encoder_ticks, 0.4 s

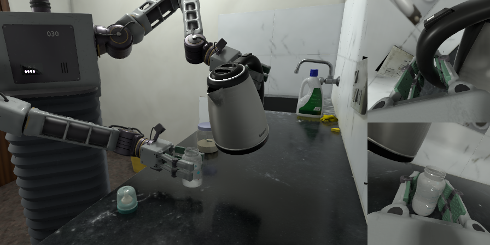R joints 66 -15 -113 70 -27 -51 -66, 518 393 76, 72 68 -12, 68 -73 -1, 52. L joints 24 131 -49 137 11 -48 -83, 469 619 297, 75 57 -35, 42 -81 -42, 32. Torso joints 359. Camera 1088 192 377, -91 29 -29, 31 95 -3
2797,1875,766,2841,1736,1473,1291,52,2319,3541,1493,3602,2170,1499,1099,32,359

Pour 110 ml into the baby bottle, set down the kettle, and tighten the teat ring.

2787,1868,758,2849,1723,1478,1293,42,2339,3480,1542,3593,2252,1513,1155,22,360
